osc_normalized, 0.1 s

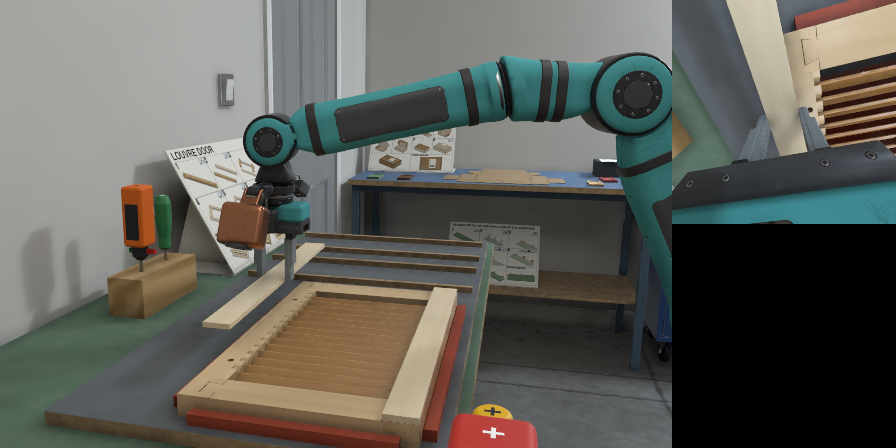R 848 -14 88, 0 -1 -100, -98 18 0, 39. Camera 662 1038 387, 8 -98 -20, -100 -8 0

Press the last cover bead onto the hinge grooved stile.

[-0.012, 0.151, 0.000, 0.000, 0.000, 0.000, 1.00]
